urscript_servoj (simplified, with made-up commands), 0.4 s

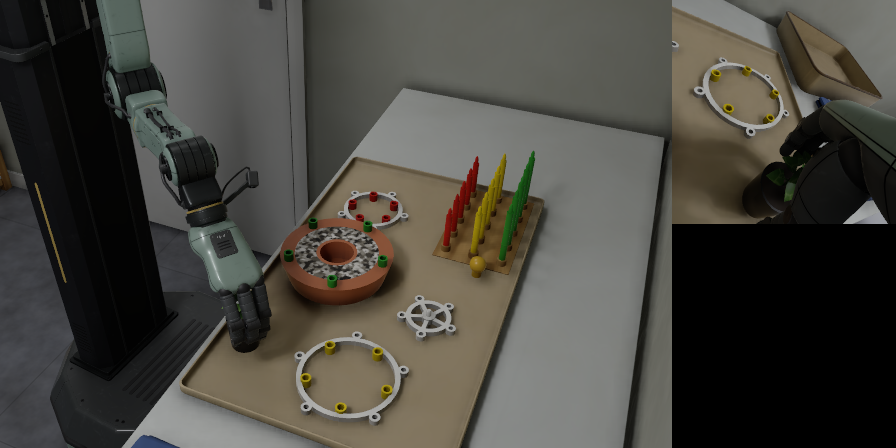R joints 34 -2 104 1 -65 -3, 497 -249 74, -1 0 -100, 86 -52 -1, 79, tips 19 7 149, 27 105 150, 5 104 150, -16 105 145. Torso joints 746. Base. Camera 1044 -924 907, -39 70 -60, 87 49 0
servoj([0.5871, -0.0379, 1.8132, 0.0232, -1.1354, -0.0471])
rq_move(81)
set_thumb([0.019, 0.007, 0.149])
set_index([0.027, 0.105, 0.150])
set_middle([0.005, 0.104, 0.150])
set_ring([-0.016, 0.105, 0.145])
set_torso([0.746])
set_base([0.000, 0.000, 0.0000])

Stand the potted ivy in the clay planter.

servoj([0.5871, -0.0404, 1.7968, 0.0230, -1.1139, -0.0474])
rq_move(101)
set_thumb([0.020, 0.011, 0.149])
set_index([0.027, 0.100, 0.150])
set_middle([0.005, 0.099, 0.150])
set_ring([-0.016, 0.099, 0.145])
